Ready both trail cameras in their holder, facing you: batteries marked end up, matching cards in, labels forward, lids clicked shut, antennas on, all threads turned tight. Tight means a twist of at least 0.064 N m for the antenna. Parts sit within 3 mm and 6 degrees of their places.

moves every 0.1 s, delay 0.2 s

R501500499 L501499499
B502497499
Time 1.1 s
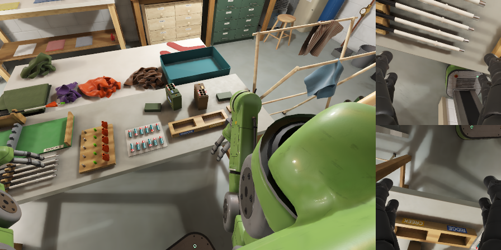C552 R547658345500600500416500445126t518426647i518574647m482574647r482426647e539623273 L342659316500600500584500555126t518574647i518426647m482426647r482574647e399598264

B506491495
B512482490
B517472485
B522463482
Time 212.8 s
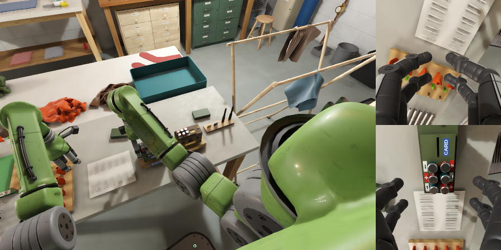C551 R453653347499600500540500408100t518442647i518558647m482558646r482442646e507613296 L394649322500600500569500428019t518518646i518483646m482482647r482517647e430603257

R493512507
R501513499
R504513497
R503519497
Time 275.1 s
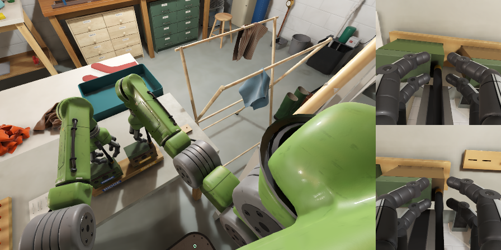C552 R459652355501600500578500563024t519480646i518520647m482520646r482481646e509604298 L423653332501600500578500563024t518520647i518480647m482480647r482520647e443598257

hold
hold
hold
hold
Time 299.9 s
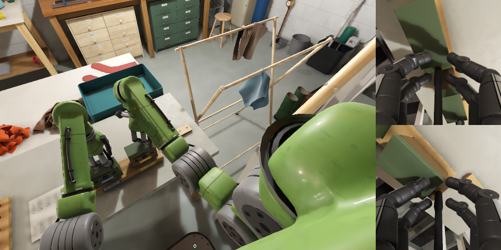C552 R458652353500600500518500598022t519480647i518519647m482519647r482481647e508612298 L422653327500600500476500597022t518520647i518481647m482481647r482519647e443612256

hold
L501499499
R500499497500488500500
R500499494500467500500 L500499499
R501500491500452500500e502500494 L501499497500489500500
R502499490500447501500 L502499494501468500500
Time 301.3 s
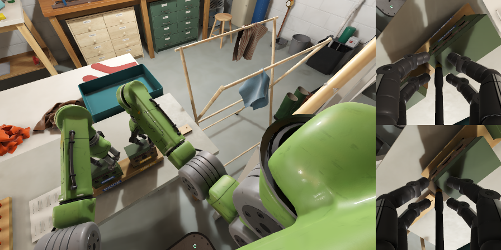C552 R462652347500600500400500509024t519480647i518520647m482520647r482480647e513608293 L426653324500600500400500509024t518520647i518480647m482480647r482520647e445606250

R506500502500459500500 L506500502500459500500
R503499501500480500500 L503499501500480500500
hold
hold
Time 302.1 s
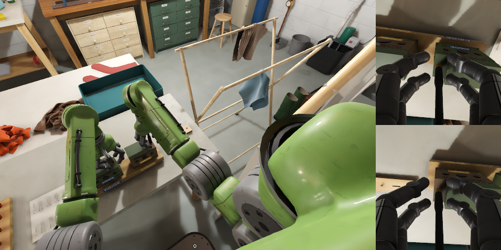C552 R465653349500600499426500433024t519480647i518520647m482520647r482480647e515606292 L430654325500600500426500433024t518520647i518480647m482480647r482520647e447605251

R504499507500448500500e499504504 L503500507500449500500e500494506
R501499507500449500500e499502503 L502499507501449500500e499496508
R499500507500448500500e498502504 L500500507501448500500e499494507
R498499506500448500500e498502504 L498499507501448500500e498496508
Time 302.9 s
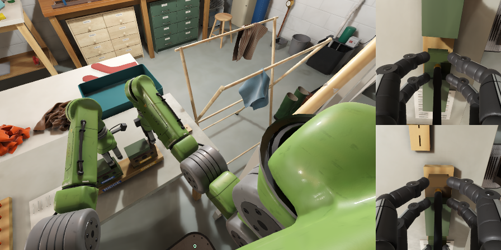C552 R466652355500600500566500425024t519480647i518520647m482520647r482480647e514606296 L430653331501600500566499425024t518520647i518480647m482480647r482520647e446599256

R493499501501449500500e497502504 L492499501500448500500e496501503
R492498500500449500500e497500501 L492498499501448501500e496501502
R492499498500448500500e496500503 L492499497500449501500e497498501
R493499496500448500500 L493500496500449500500e497500500
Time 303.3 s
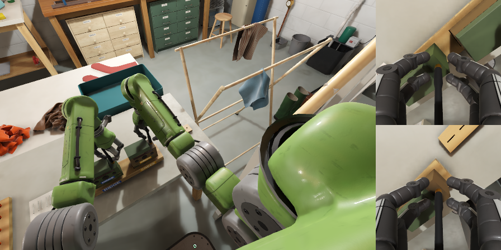C552 R462652356500600501600500493024t519480647i518520647m482520647r482480647e511605297 L426653333501600500600499494024t518520647i518480647m482480647r482520647e445598258

R494499495500453500500e498496500 L494499495500452500500e497500499
R496499496500471500500 L497500495500470500500
R499500497500490500500
hold
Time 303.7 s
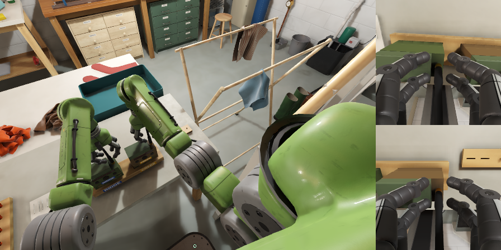C552 R459653355500600500579500561024t519480647i518520647m482520647r482480647e510604298 L424654331500600500579500561024t518520647i518480647m482480647r482520647e444599257

R501500499500500500500 L500499500500500500500
hold
L501499499
hold
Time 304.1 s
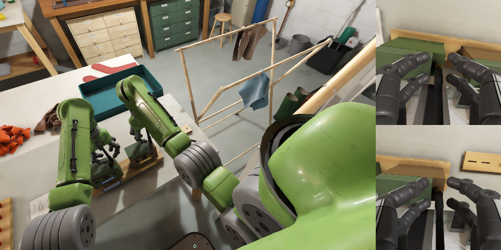C552 R459653355500600500577500564024t519480647i518520647m482520647r482480647e510604298 L423654332500600500577500564024t518520647i518480647m482480647r482520647e443598257

R501499500 L501499499
L500498500
R501500500
hold
hold
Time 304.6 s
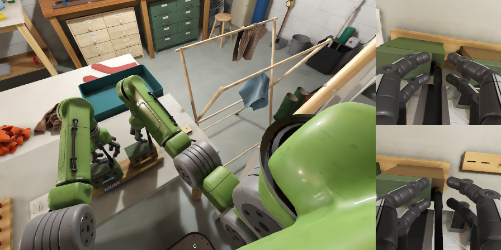C552 R459653355500600500577500564024t519480647i518520647m482520647r482480647e510604298 L423654332500600500577500564024t518520647i518480647m482480647r482520647e443598257

hold
Lm500516496r500484496
Lm500519493r500481493
Lm500519492r500481492
Lm500519491r500482491
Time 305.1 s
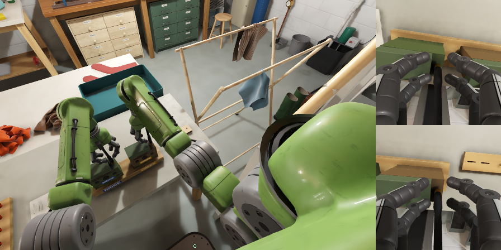C552 R459653356500600500577500564024t519480647i518520647m482520647r482480647e510604298 L423654332500600500577500564024t518520647i518480647m482486646r482514645e443598257

Lr500482491
hold
Lm500518491
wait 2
Rm500484496r500516496
Rm500481493r500519493
Rm500481492r500519492
Rm500481491r500519491
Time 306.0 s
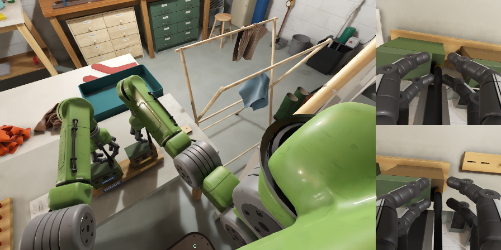C552 R459653356500600500577500564024t519480647i518520647m482518647r482482646e510604298 L423654332500600500577500564024t518520647i518480647m482488645r482512644e443598257

Rm500482491
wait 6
R501498499
hold
hold
R504498501500521500500 L504499501500522500500
R507499502500543500500 L507500502500543501500
R508499502500551501500 L508500502500551501500
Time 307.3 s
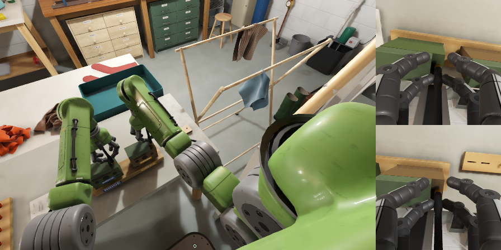C552 R459654355500600500577500564024t519480647i518520647m482511645r482487645e510604298 L424654332500600500577500564024t518520647i518480647m482488645r482512644e444598257

R509499501500552500500 L509500500500552500500
R509500499500552500500e500503503 L509501498500552499500e502513501
R508500497500551500500 L508501497500551500500
R508501495500551500500 L508501495500551500500
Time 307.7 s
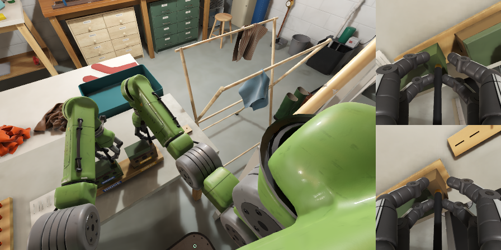C552 R462654357500600500600500497024t519480647i518520647m482511644r482487645e511608298 L426654333499600500600501497024t518520647i518480647m482488645r482512644e445601258

R507501494500551500500 L507502494500551500500
R506502493500551500500 L506502493500552500500
R505502493500552500500 L505502492499552500500
R503502492499552499500e502504496 L502503491499551500500
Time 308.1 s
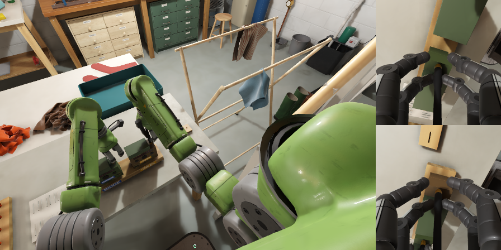C552 R465653355500600500569501428024t519480647i518520647m482511644r482487645e513611297 L430653332500600501569501428024t518520647i518480647m482488644r482512644e446605257

R501503492499547499500 L501503492500547500500
R500502495500529500500e501499497 L500503494500530500500e499510499
R500502498500510500500e500497499 L500503497499510499500e499506501
hold
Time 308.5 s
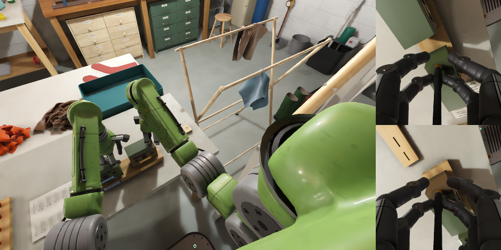C551 R466653352500600500500500400024t519480647i518520647m482512644r482487645e514614296 L431654329499600501500501400024t518520647i518480647m482488644r482512644e446610255

hold
hold
hold
R500502497500515499500 L499503497500515500500
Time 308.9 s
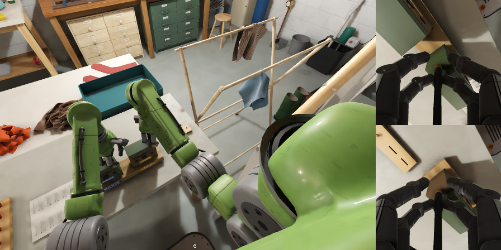C551 R466654352499600500490500400024t519480647i518520647m482512644r482487645e514614295 L431654329500600501491501400024t518520647i518480647m482488644r482512644e446611255

R500503495500530499500e500501497 L499503494499530500500
R499503494500535500500e500498496 L498503493499535500500
R498503494499537500500 L497504494500537500500
R497503495499537500500e498503499 L497504494499537500500e499503497
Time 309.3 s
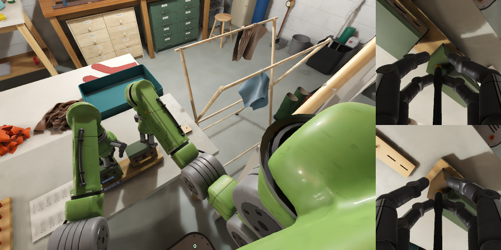C551 R466654351500600501469501405024t519480647i518520647m482512644r482488644e514614295 L430654328500600501469500405024t518520647i518480647m482488644r482512644e446613255

R497503496500536499500e498502500 L496504495499536500500e499498497
R496504497499536499500e498501500 L495504495499536500500e498499498
R496504497499537500500e497501501 L495504496499536500500e498501498
R495504498499537500500e497501501 L495505497499536500500e498501500
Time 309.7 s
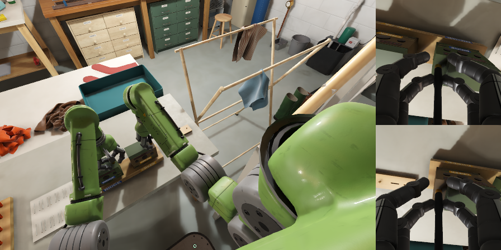C551 R465655349500600501423500436024t519480647i518520647m482512644r482488644e514615294 L429655326499600501423500436024t518520647i518480647m482488644r482512644e446615253

R495504499500534500500e496502502 L495505498499534500500e498501499
R498504500499521499500 L497505499499521500500e498501500
R500504500499507499500 L499504499499507500500e499501500
Le499501500
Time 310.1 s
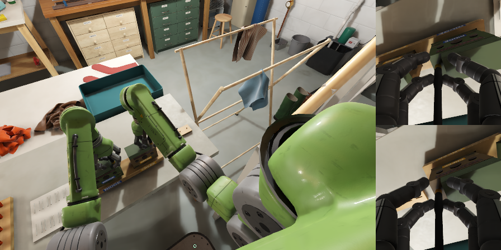C551 R462655348499600501401500485024t519480647i518520647m482512644r482488644e512615294 L427655325500600501401500485024t518520647i518480647m482488644r482512643e445614253

hold
R501504500499502500500 L500504499498503500500
R498504500499517500500e499499500 L497505499498517500500
R496504500499532500500 L495505499499532500500
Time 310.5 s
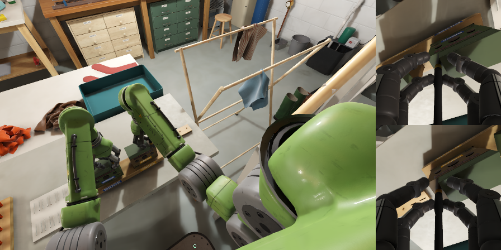C551 R462654348500600501400500492024t519480647i518520647m482512644r482488644e512615294 L426655325500600502400500492024t518520647i518480647m482488644r482512643e445614253

R495504501499538500500e496503503 L495505500499538500500e497502503
R495504501499537500500e496502503 L494505501499537500500e498498502
R497504499499523500500 L496504499499523500500
R498503497499508500500 L498503497499508501500
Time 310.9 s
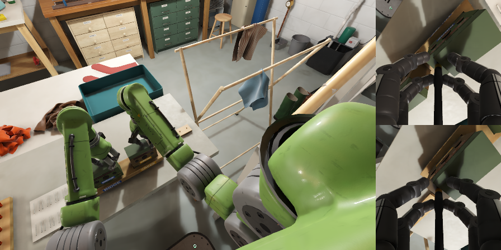C551 R461655349500600501405500531024t519480647i518520647m482512644r482489644e511615295 L425655325500600501405500531024t518520647i518480647m482489643r482512644e444615253

R499503497r500515494
Lm500516494
hold
hold
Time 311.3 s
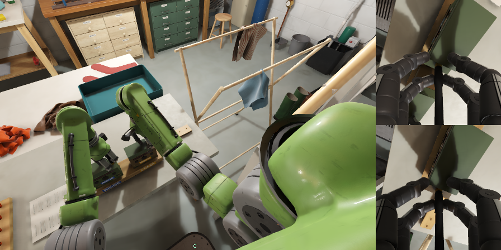C552 R460655349500600500414500551024t519480647i518520647m482512644r482489643e510615295 L424655325500600501414499551024t518520647i518480647m482489643r482512644e444615253

hold
L498504497
R499502497m500486494r500511496 L498503497m500512496r500487494
R499499497m500495498r500504499 L498500497499499500500m500504499r500495499
R499496497m500501500r500499500 L498497497m500499500r500501500
R499496498500499500500t500498500i500502500m500501500 L498497497t500502500i500498500r500501500
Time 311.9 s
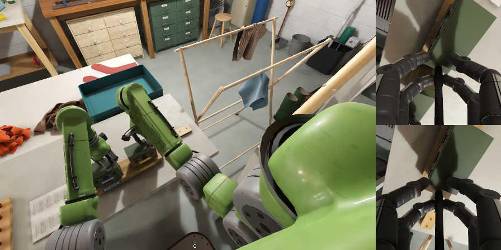C552 R460655349500600500414500551024t519480647i518520647m482512644r482489643e510615295 L424655325500600501414500551024t518520647i518480647m482489643r482512644e444615253

R500497498500496500500t500497500i500503500m500502500r500499500e500494499 L499498497500495500500t500503500i500497500m500499500r500501500e499500501
R503498496500477500500t500496500i500504500m500502500r500499500 L503498496500477500500t500504500i500496500m500499500r500502500
R506499495500458500500t500496500i500504500m500507500r500494500 L506498496500458500500t500504500i500496500m500497500r500504500
R508499496500450500500t500498500m500508501r500490501 L509499496500450500500t500502500
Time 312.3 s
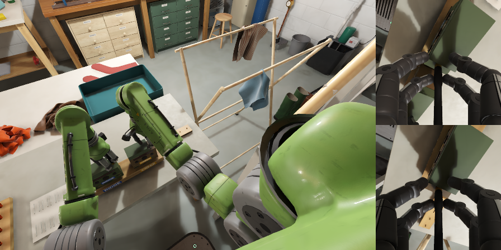C552 R460654348500600500411500545028t519478647i518522647m482514645r482487644e511614294 L424655324500600500410500544028t518522647i518478647m482486644r482514644e444615253

R509499499500448500500m500508502r500491502 L509500498500449500500i500498500
R509500501500448500500m500506502r500493502 L508500501500448500500m500495501r500505501
R508500503500449500500 L508499503500448500500m500493502r500506502
R507499505500448500500 L507499504500448500500m500493502
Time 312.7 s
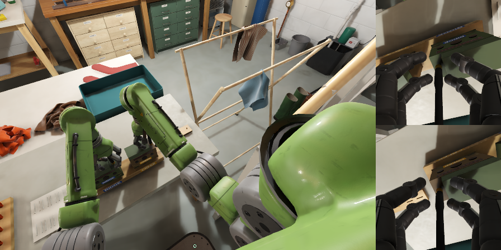C551 R464654348500600500404500470034t519475647i518525647m482522646r482478645e514611293 L428655324500600500404500471034t518525647i518475647m482484644r482518644e446611251

R506499505501448500500 L506499505501448500500m500495502r500504501
R505499506501448500500m500501500 L505499506501448500500m500497501
R503499506500448500500e499496505 L504499507501448499500e500494503
R501499507500448500500 L501499507501448499500
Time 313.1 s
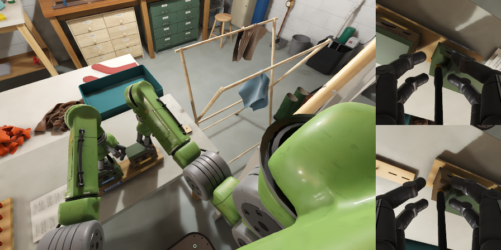C552 R466654350500600500454500411034t519475647i518525647m482524647r482476646e516607292 L430655326499600500454500411035t518525647i518475647m482477646r482523646e447605251

R500500507500448500500e496498507 L499500507500448500500r500501500
R498499508501448500500 L498499508500448500500m500499500
R497499507501448500500 L497499507500449500500
R496499505500448500500e495494507 L495499505501449500500e497497507
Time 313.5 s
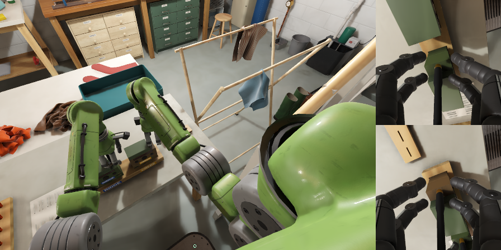C552 R467654354500600500531500405034t519475647i518525647m482525647r482476646e515605294 L431654330500600500531500405035t518525647i518474647m482476646r482525646e447601254

R494498504500448500500e494495507 L495499504501448500500e496503506
R493499502501449500500 L493499502500448500500e496503506
R492498501501448500500e494496504 L492498501501448500500e496499505
R492499500500448500500e494498504 L492499500501448500500e496500502
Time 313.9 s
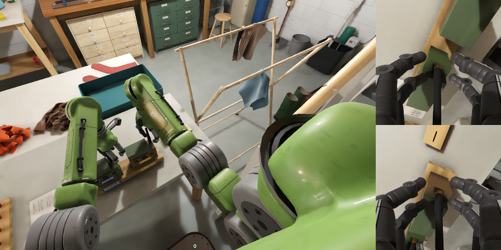C552 R464653356500600500589500455034t519475647i518525647m482525647r482476646e513602297 L428653333500600500589500455035t518525647i518474647m482475646r482525646e446598257

R492499498500448500500e495498503 L492499498500448500500e496500502
R493499496500448500500e496498501 L493499496500448500500e496501500
R494500495500452500500e497499500 L494500494500452500500e498503500
R497499496500471501500e498501500 L497500495500471500500e498498498
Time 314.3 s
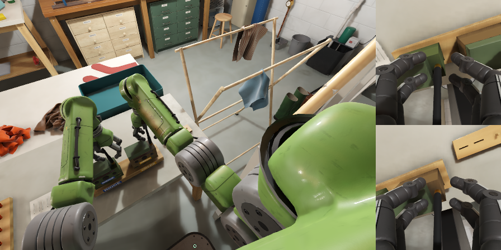C552 R461653356500600500594500533034t519475647i518525647m482525647r482476646e511600298 L425654333500600500594500533035t518525647i518474647m482475646r482525646e444598258

R500499497500490500500e499501501 L499499498500490500500
hold
hold
R500499500
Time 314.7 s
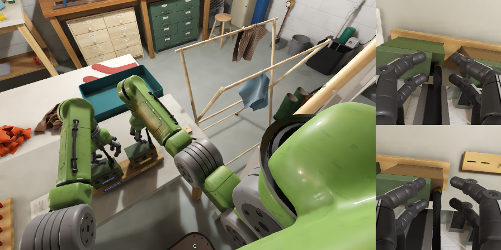C552 R460654355501600500576500564034t519475647i518525647m482525647r482476646e510601298 L423654332500600500577500564035t518525647i518474647m482475646r482525646e443598257

hold
R500499498
R499499497500500501500
hold
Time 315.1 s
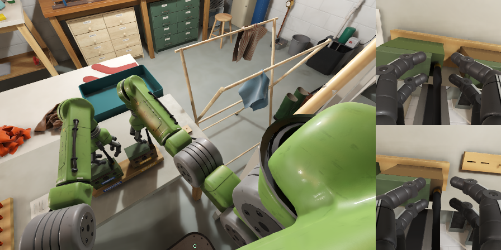C552 R459654356501600500577500564034t519475647i518525647m482525647r482476646e510601298 L423654332500600500577500564035t518525647i518474647m482475646r482525646e443598257

R500500499
R500500499
hold
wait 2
R501499498
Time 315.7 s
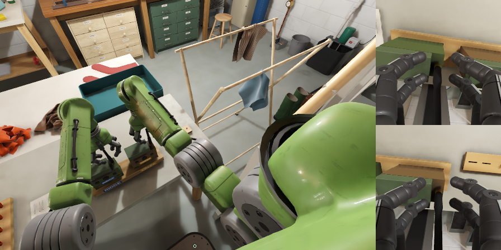C552 R459654355500600500577500564034t519475647i518525647m482525647r482476646e510601298 L423654332500600500577500564035t518525647i518474647m482475646r482525646e443598257

hold
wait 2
Lm500511501r500489501
Lm500519494r500481494
Lm500519493r500481493
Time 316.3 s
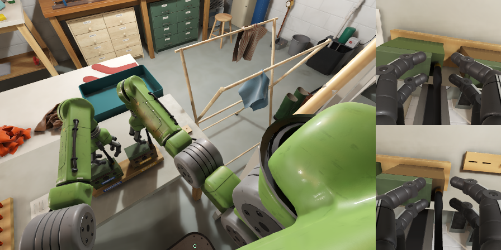C552 R459654355500600500577500564034t519475647i518525647m482525647r482476646e510601297 L423654332500600500577500564035t518525647i518474647m482475646r482525646e443598257

Lm500519492r500481492
Lm500518491r500482491
Lm500518491r500482491
hold
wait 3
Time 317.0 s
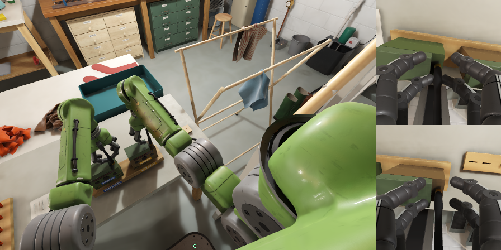C552 R459654355500600500577500564034t519475647i518525647m482525647r482476646e510601297 L423655332500600500577500564035t518525647i518474647m482487644r482512643e444598257

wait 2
L501497498
hold
L501498499
hold
Rm500491500r500510501
Rm500481494r500519494
Rm500481493r500519493
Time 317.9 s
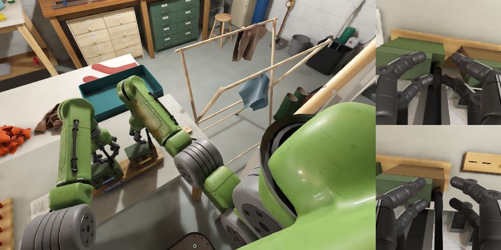C552 R459654355500600500577500564034t519475647i518525647m482525647r482476646e510601297 L424654332500600500577500564035t518525647i518474647m482487644r482512643e444598257

Rm500481492r500519492
R501499498m500482491r500518491
Rm500482491r500518491
hold
